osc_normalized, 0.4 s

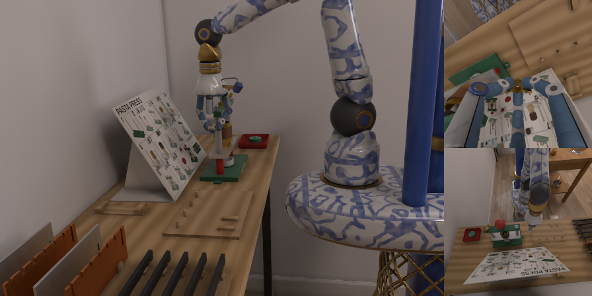R 430 -34 989, 1 0 -100, 85 53 1, 15, tips 0 -15 146, 13 7 146, -15 8 146. Base. Camera 207 1108 1273, 17 -94 -29, -99 -16 -5

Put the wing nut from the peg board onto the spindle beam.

[0.019, -0.316, 0.339, -0.005, -0.010, 0.414, 1.00, 0.000, 0.000, 0.000, 0.000, 0.000, 0.000, 0.000, 0.000, 0.000, 0.000, 0.000, 0.000]
